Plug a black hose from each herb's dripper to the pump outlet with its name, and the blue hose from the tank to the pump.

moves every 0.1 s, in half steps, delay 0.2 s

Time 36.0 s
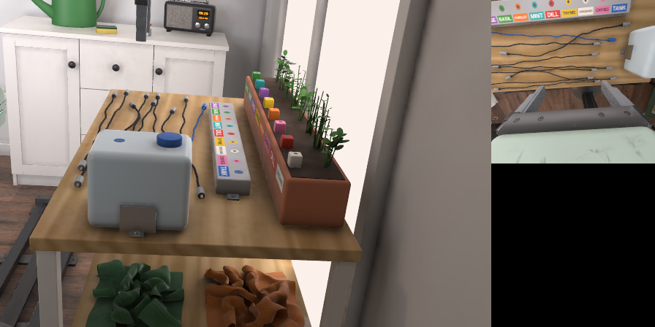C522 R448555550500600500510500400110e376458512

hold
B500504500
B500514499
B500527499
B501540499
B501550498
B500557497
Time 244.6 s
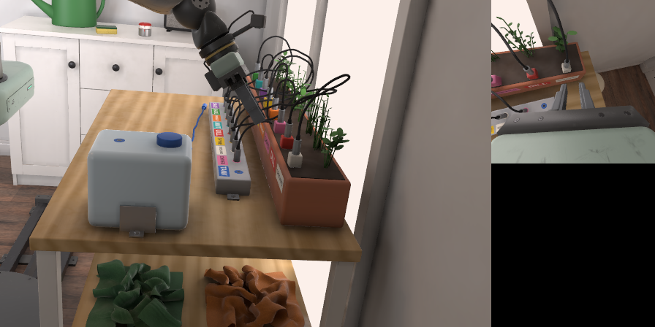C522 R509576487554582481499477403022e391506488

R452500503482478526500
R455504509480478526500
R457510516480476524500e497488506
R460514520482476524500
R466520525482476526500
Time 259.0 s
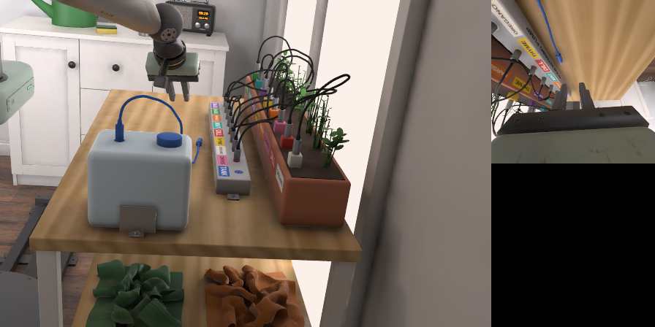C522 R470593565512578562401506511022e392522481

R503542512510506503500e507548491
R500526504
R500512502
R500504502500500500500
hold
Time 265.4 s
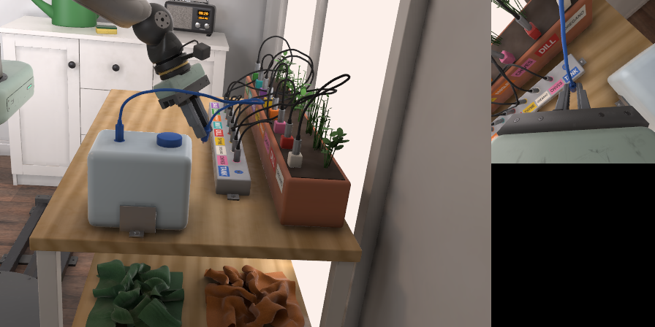C522 R490594508552585490458516411012e384505485

R549524511476480480500
R543532506480484482500
R536538500487490487500
R526530497
R514520499498498498500
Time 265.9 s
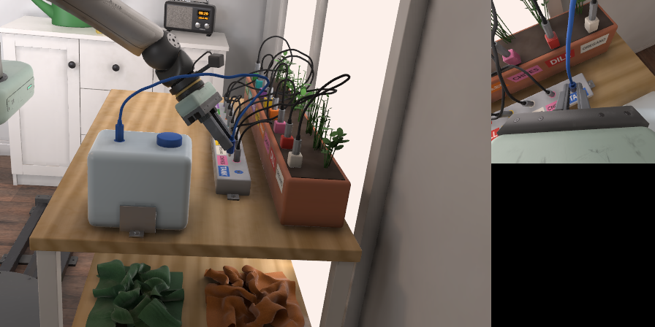C522 R503601510567572484475502403012e394515485

R506510499
hold
hold
hold
hold
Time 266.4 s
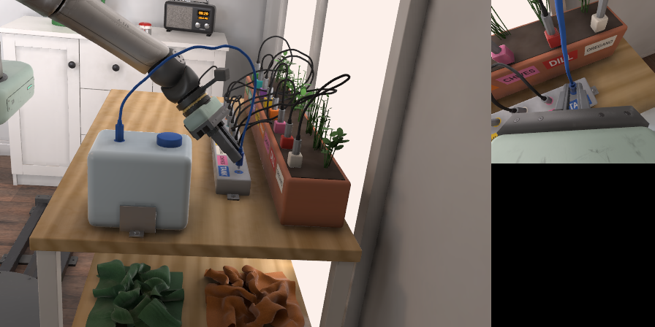C522 R506605510569571484477500403012e395518484

hold
hold
hold
R500502500
R500504500498500498500
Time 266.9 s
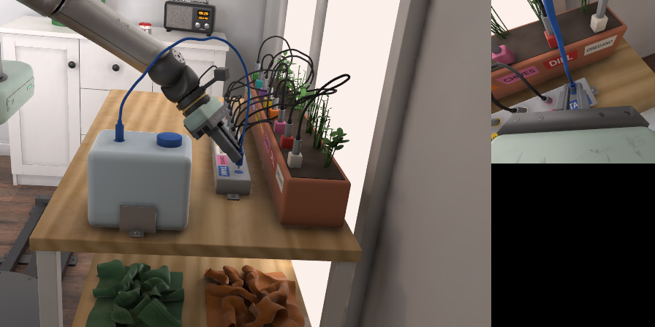C522 R506605510569571484477500403012e395518484

R500508500
R500512500
R500516500
R500518500
R500522500500500504500
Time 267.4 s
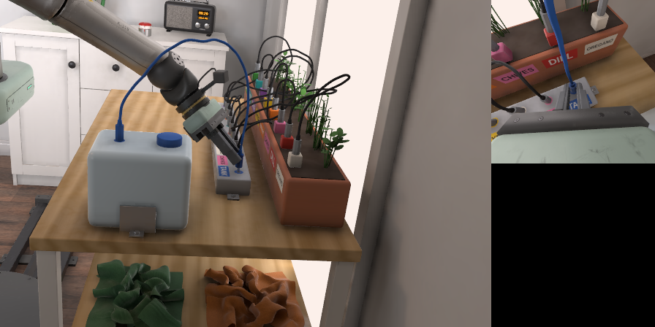C522 R506607510569570483477499403012e396521484

R500530500
R498538500503500508500
R498544498503500510500
R498544498
R498546498503502510500
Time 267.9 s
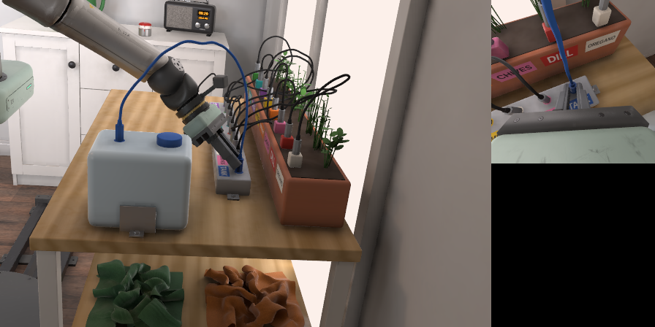C522 R506609510570570483477499403012e397523484

R498536498
R498522498501500506500
R498510500500500504500
R498500500500500502500
R498496500
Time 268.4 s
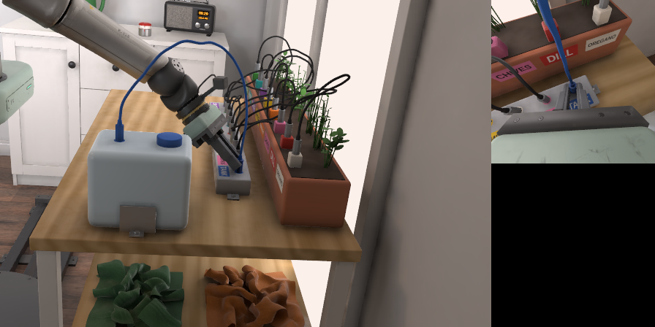C522 R506609510570570483477499403012e396523483

R498494500
hold
hold
R498494500500500500527
hold
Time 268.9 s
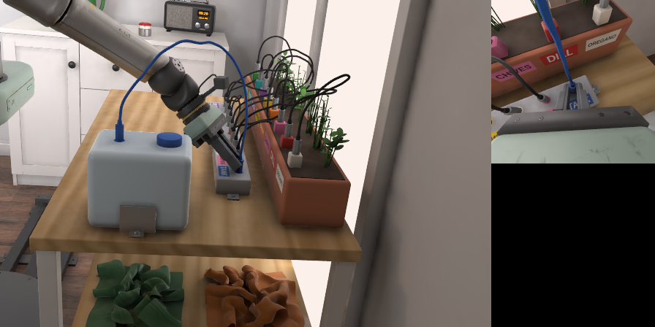C522 R506609510569570483477499403012e396522484

R498496498
hold
R494496501
R484486504
R470468505e473476493
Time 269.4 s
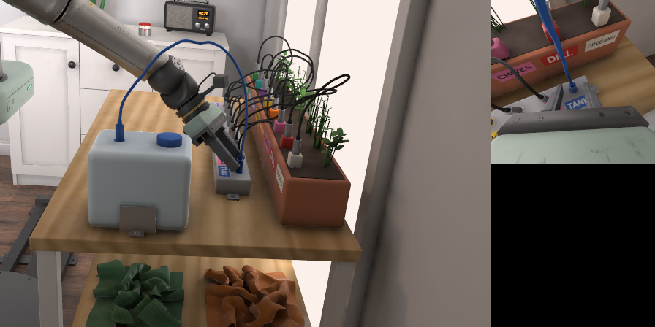C522 R506608510569570483477499403039e396521484

R454452503
R441440498
R435434494
R432436505
R432444523
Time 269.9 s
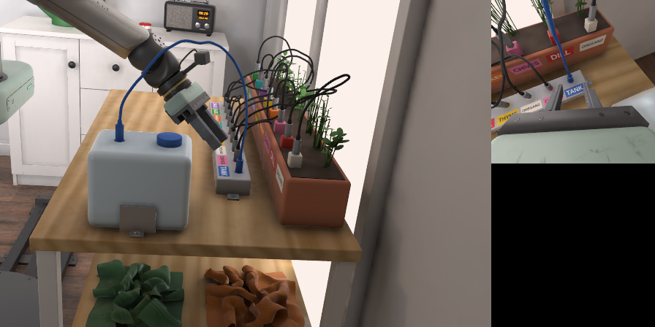C522 R490592510569570483477499403039e383508482

R434452545
R437460558
R447468557
R458476546
R471484533
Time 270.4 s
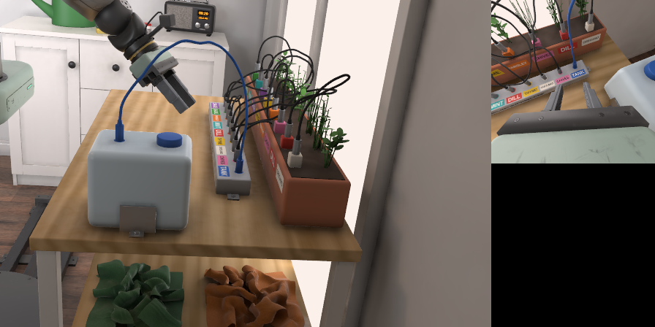C522 R475581522569570483477499403039e371494487

R484490520
R493496511
hold
R500500500
hold
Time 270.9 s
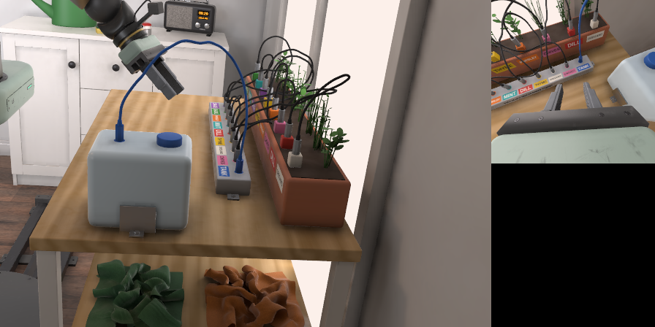C522 R471579527569570483477499403039e369491489

hold
hold
hold
hold
hold
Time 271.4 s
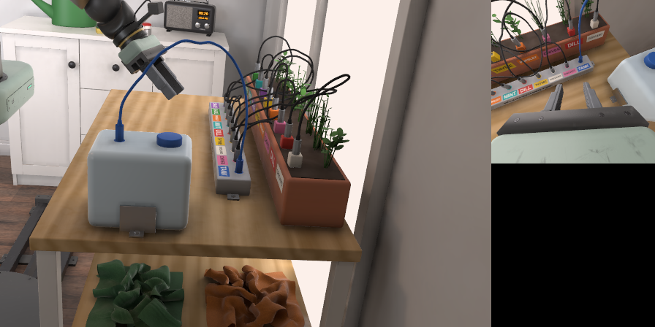C522 R471579527569570483477499403039e369491489

hold
hold
hold
hold
hold
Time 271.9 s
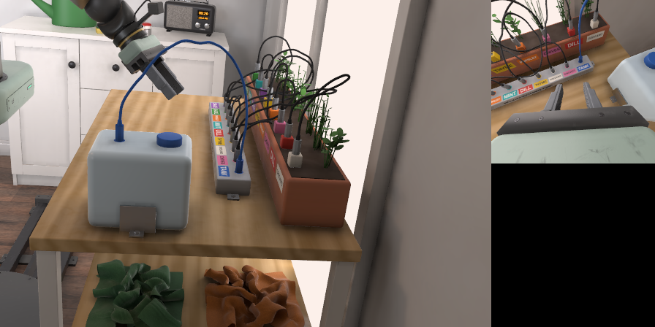C522 R471579527569570483477499403039e369491489

done
